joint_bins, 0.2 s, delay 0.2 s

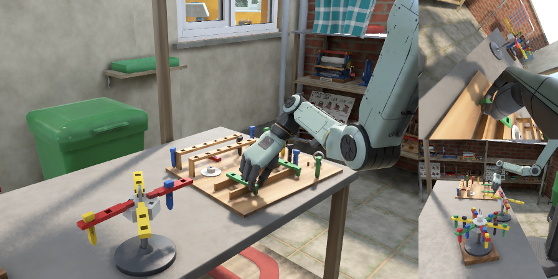R joints 11 14 81 40 -97 -116, 562 37 49, 26 7 -96, -24 97 0, 1, tips 19 41 149, 22 71 151, 8 52 88, -13 49 78. Torso joints 777. Base. Camera -337 587 582, 86 -38 -34, -41 -91 -2

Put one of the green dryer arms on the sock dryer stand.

126 127 141 128 119 136 0 128 128 128 128 128 128 128 128 127 128 128 127 128 128 128 128
